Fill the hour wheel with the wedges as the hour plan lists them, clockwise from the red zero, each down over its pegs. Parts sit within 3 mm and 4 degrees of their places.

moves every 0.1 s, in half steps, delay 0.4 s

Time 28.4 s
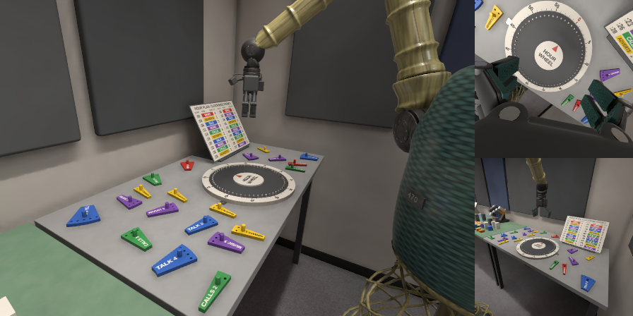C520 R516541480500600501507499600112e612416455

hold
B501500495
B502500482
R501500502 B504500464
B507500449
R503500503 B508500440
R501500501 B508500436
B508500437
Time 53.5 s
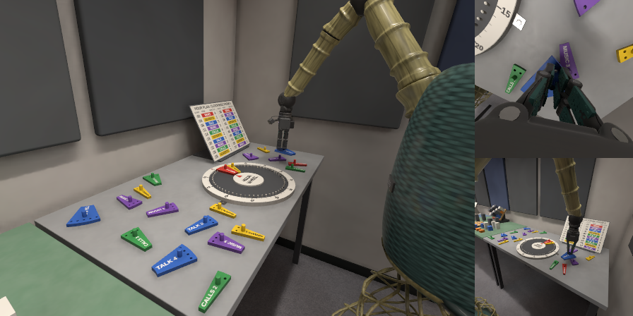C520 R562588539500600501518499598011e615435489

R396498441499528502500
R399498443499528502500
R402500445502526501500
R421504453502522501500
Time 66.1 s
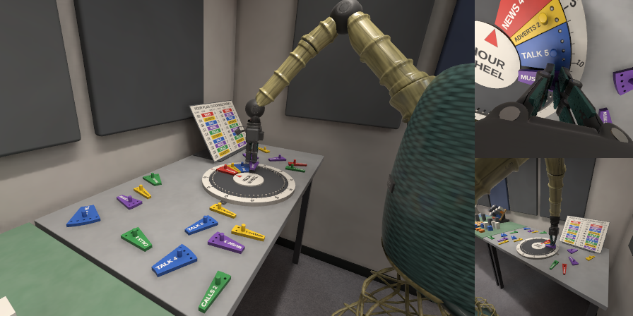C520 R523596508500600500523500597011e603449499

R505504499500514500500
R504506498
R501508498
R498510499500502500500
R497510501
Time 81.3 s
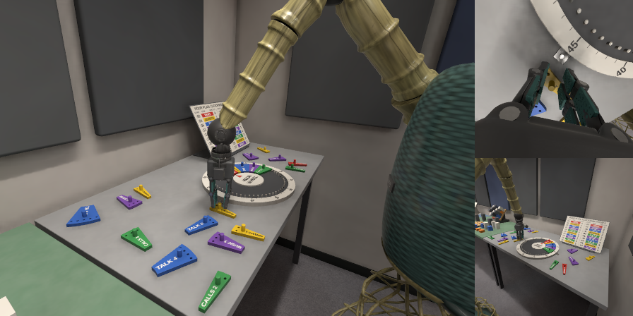C520 R493604420500600500600500491028e559446419

hold
R500488500
R500472500
R503448502
R508432507500504500500
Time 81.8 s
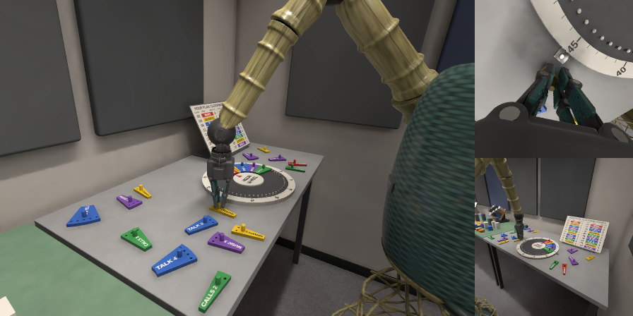C520 R492603420500600500600500491011e559446419

R517440522498516499500
R531464542498532499500
R548486568500548500500e530474515
R563496583501560498500
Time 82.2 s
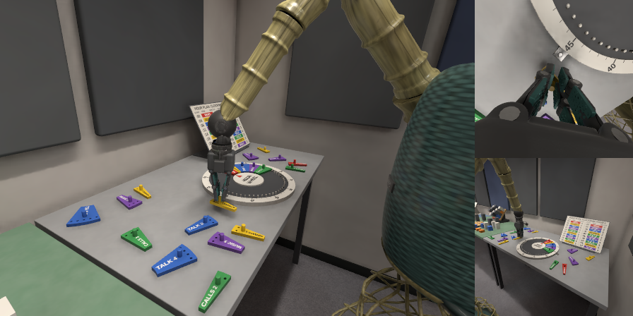C520 R493597420500600500600500491011e563442419

R571500593501566498500
R574500595501568498500
R573502596501570498500
R572500595501570498500
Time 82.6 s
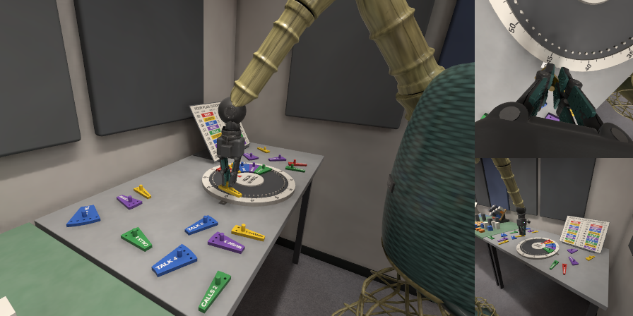C520 R501589431500600500593500462011e571435421

R572500595501568498500e516492524
R573500596501568498500e514494527
R573502596501570498500e509496524
R572502595501570498500e505500524
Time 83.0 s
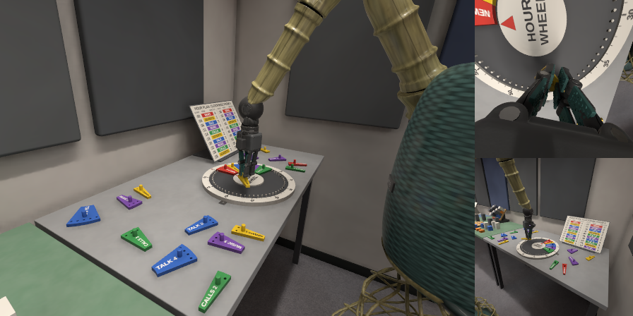C520 R515589450500600499566500425011e576431425

R571500593502568497500e502502524
R568502589502564497500e500504523
R554506574501552498500
R540512554501538498500
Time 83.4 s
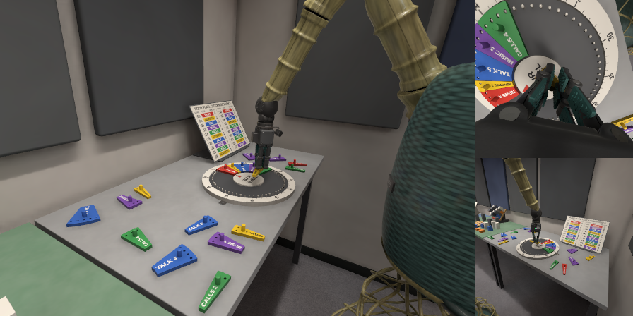C520 R533589473499600499513499401011e580429432

R522522529503522499500
R507530511503510499500
R502526501
R500516500
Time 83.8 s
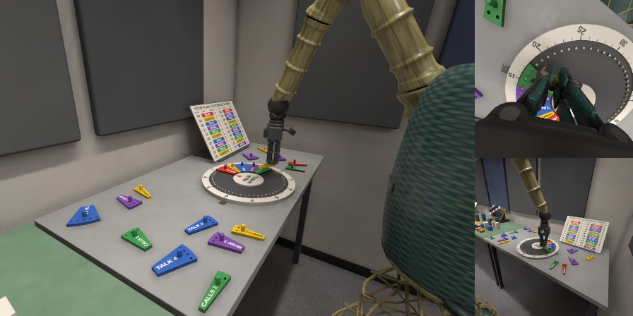C520 R547590491500600498469498405011e581430439

hold
hold
hold
R499502497
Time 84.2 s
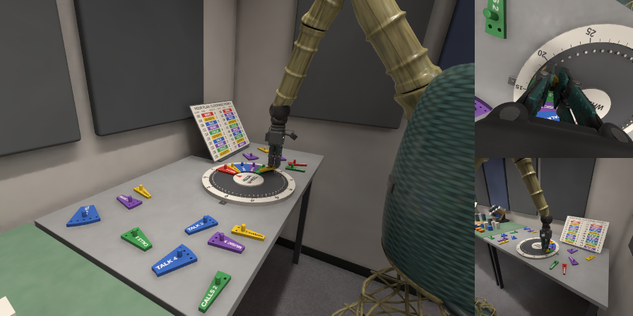C520 R549595494500600500462500407011e578433443

R500504496
R502506497
R501508498
R500508500
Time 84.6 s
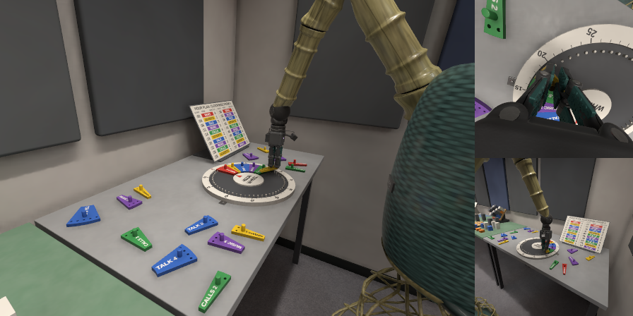C520 R549596494500600500462500407011e578433443

R499508502
R499508502
R500508500
R500508500
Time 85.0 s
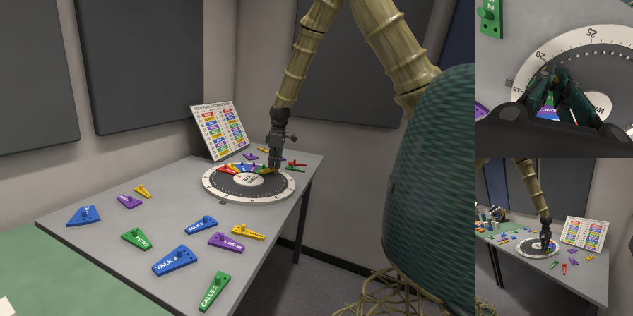C520 R549597493500600500462500407011e577434444

R500506500
R500504500
hold
hold
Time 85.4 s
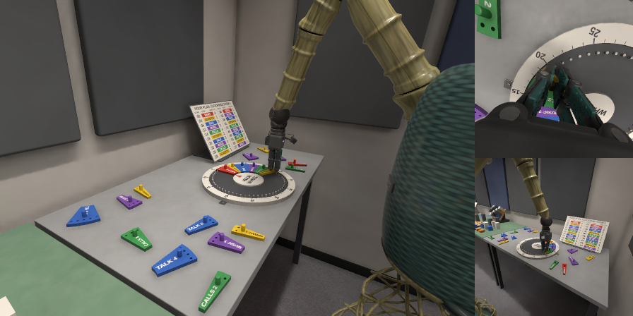C520 R549599494500600500462500407011e576435446

hold
R500500500500502500510
R500500500500502500508
R500500500500500500500
hold
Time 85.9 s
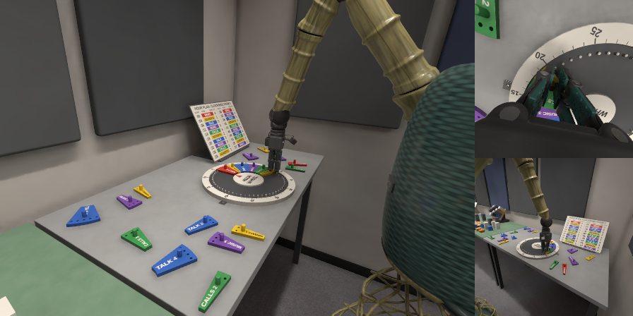C520 R549600494500600500462500407011e576436447

R499494497
R498486499
R499472497
R498456496500498500500
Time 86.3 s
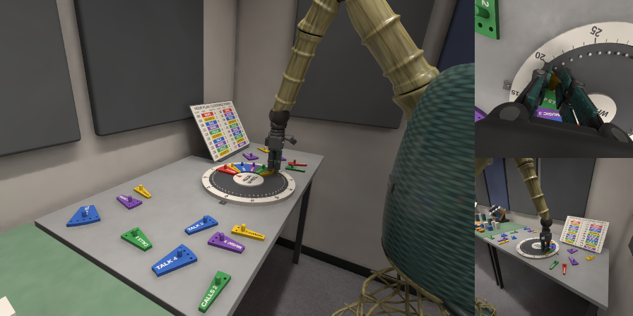C520 R549600494500600499462499408019e575436447

R489452484500492500509
R477466464500486500500
R460482442500476500500
R445494419500468500500e493496452
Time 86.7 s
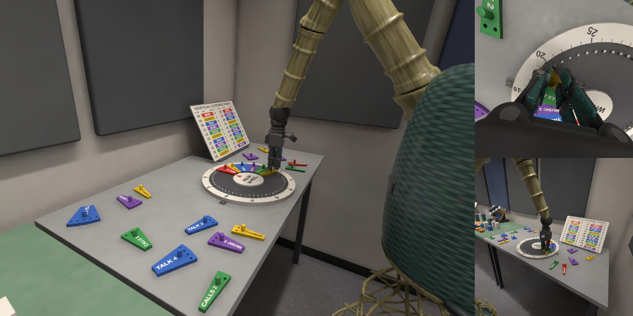C520 R548596493500600499462499408019e577434444

R437498405500462500500e491498448
R433498400500460500500e491502448
R431500397499458502500e491504448
R431500397497458501500e491506453
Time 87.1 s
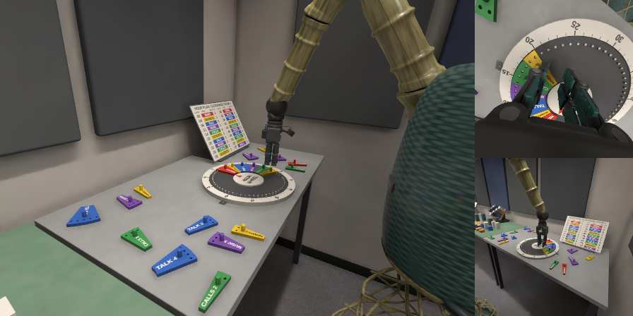C520 R543590486500600500472500404028e579430434

R431500397497458501500e495504476
R430500398499458502500e498502496
R430498398499458502500e494502506
R430498398499458502500e489506510
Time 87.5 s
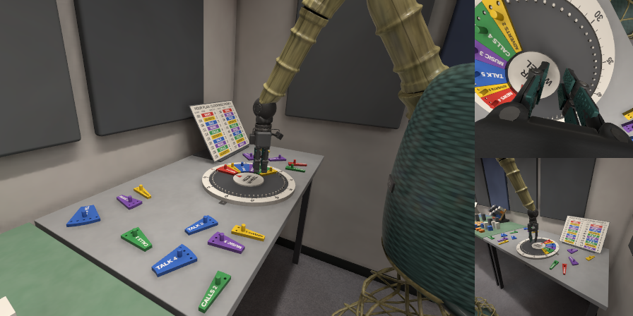C520 R527589462500600500506500400028e576431421

R431500397497458501500e485512514
R431500397497458501500e480518511
R429500400499460502500e474522513
R431506399499460502500e465528516
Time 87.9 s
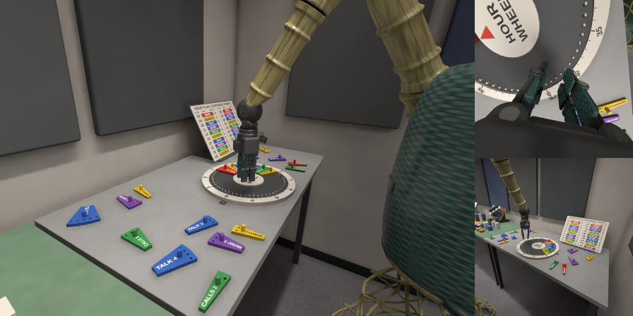C520 R512589439501600501537500407028e575432416

R437514410496462502500e460534516
R446526422497468501500e458538508
R461526444499476502500e463536511
R479518469499486502500e476522516
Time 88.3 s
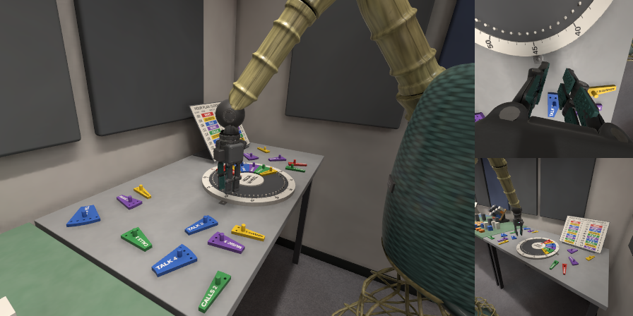C520 R499590420501600501561500421028e570436417

R491508488e488510516
R499504497
hold
R500500500
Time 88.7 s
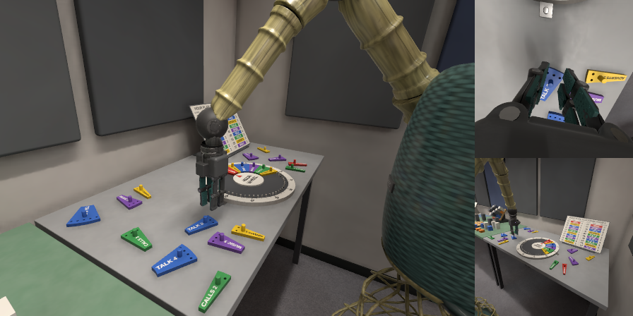C520 R487595402501600501579500439028e561444418

hold
R499502497
R497510494500498500500
R493518491
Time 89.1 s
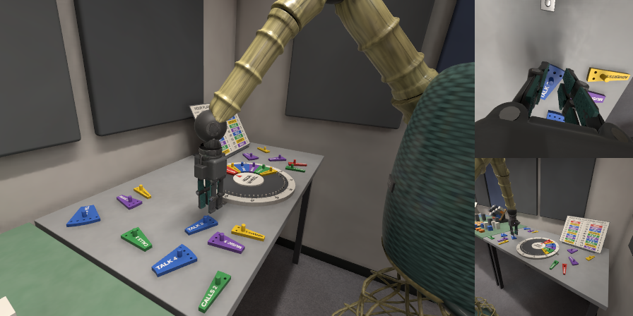C520 R486596401500600500580500440028e560445420

R493528491
R496530495
R499526497
R500514500
R500506500
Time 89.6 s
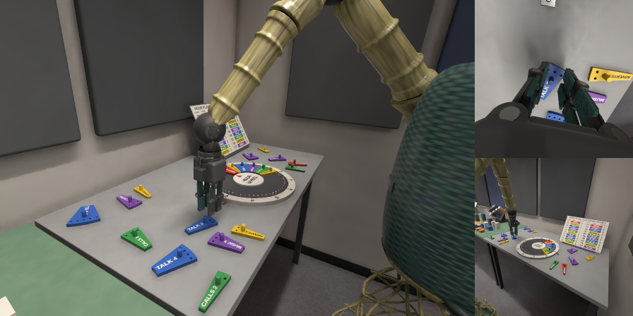C520 R485598400500600500580500441028e558447419

hold
R501500498500498500472
hold
hold
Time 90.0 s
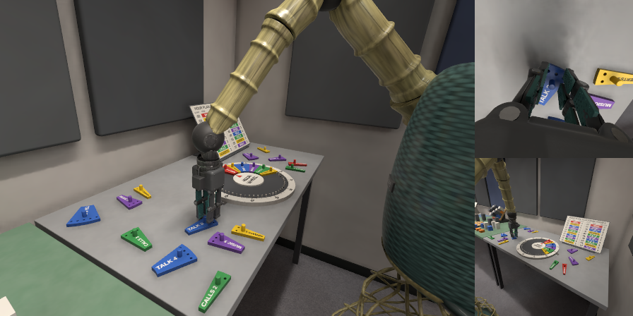C520 R485603399500600500580500441028e555450418

hold
hold
hold
R500488500
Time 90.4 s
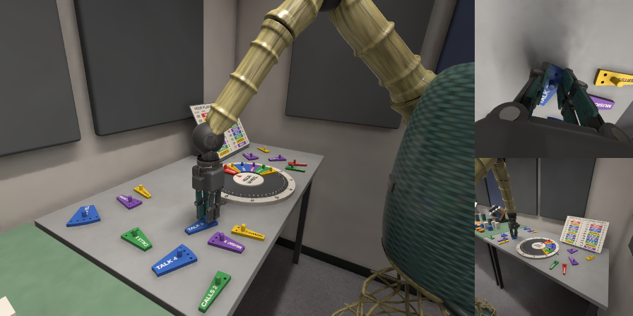C520 R485603399500600500581500441016e555450418

R500472500
R503446502e530470513
R507430509500502500500e540460519
R519440527500504500500
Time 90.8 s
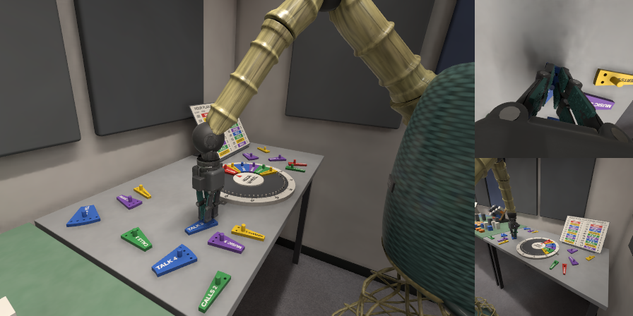C520 R485603399500600500581500441011e555450418

R534464545500506500500
R553486568500508500500
R567496588500510500500e540470554
R577500598498510499500
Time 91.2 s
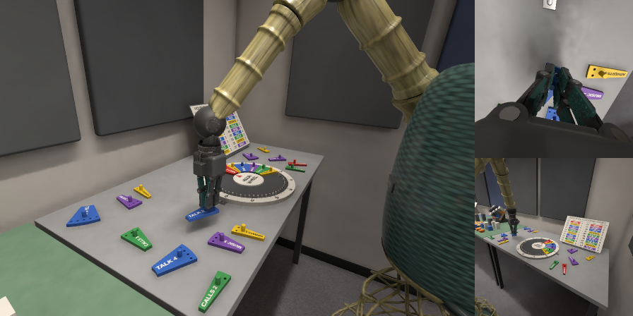C520 R486591401500600500580500440011e561444420

R578500604499512497500
R577500601501512498500e546474552
R577500598503512499500e546478552
R577500601503512499500
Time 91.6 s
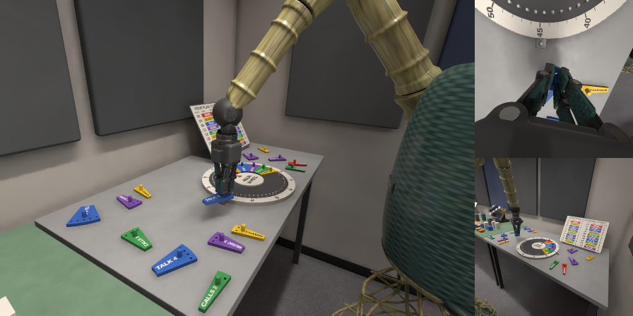C520 R498588417499600500576500435011e570436428

R578500604501512498500
R578500604501512498500e550486557
R577500601501512498500e552488558
R577500601501512498500e552490554
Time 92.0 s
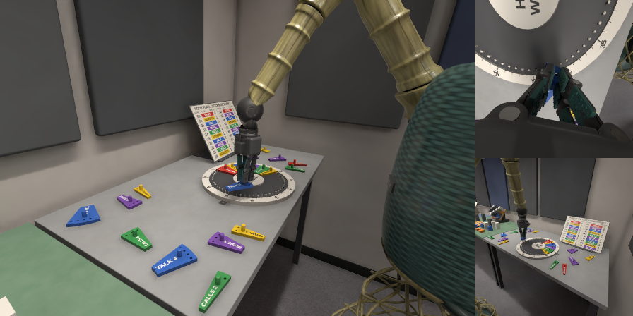C520 R515588439499600499570500429011e580431442

R576500603503512499500e553490552
R576500600503512499500
R572500595503510499500
R557504577503508499500
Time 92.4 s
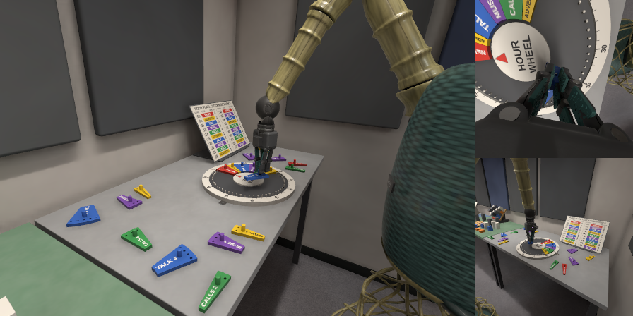C520 R533588462500600499563499423011e592428455

R541512557501506498500
R522522534501504498500e497512521
R510530515e479516516
R502526504e475514506
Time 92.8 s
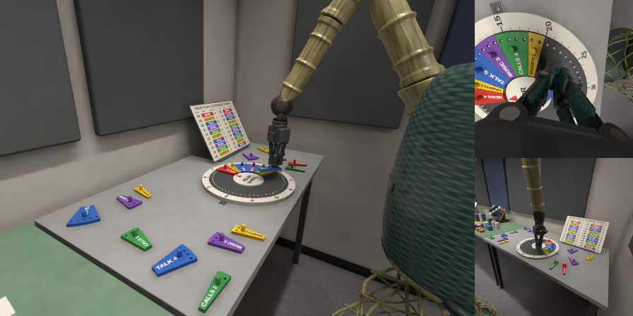C520 R549589483499600499557500418011e604426467

R500516500e485510503
Re493504500
hold
R498500499
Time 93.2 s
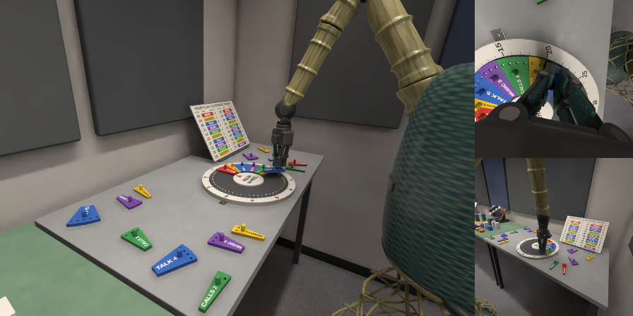C520 R553593489500600499555499416011e605429473

hold
hold
hold
hold
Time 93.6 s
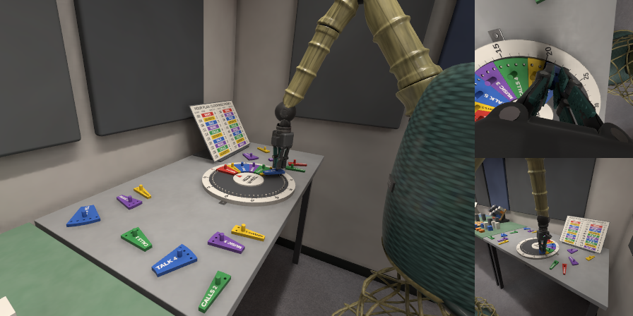C520 R553595489500600499555500416011e603430473

R497502498500496500500
R497506498
R498508499
R500508500
R499508502
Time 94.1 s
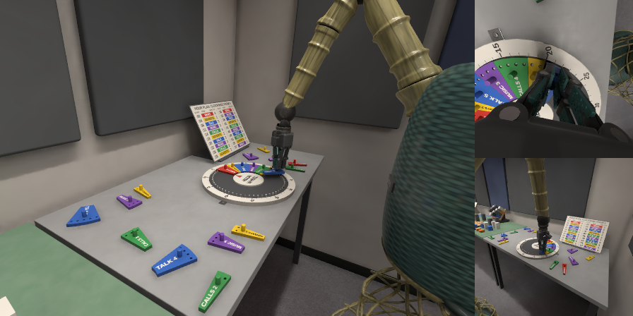C520 R553596489500600499555500417011e602430473

R499510502
R499510502500502500500
R500508500
R500506500
